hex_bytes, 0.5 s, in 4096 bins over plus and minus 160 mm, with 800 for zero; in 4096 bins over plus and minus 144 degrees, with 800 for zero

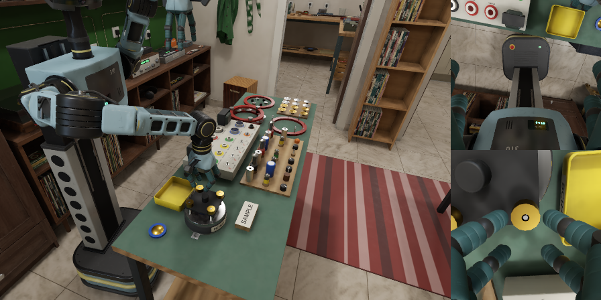R -60 578 659, 0 100 0, -91 0 42, 29, tips 19 -23 131, 19 23 131, -19 23 131, -19 -23 131. L -129 171 852, 0 100 0, -19 0 -98, 112, tips 19 66 131, 19 -66 131, -19 -66 131, -19 66 131. Base. Camera 680, 2 56 83, 100 -3 0

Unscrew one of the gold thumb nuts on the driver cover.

85173E7F87F77FFADDF0C80083A8008007A68018007AD801800859801804800801800800800000800800800800800800800800800800800800800800800
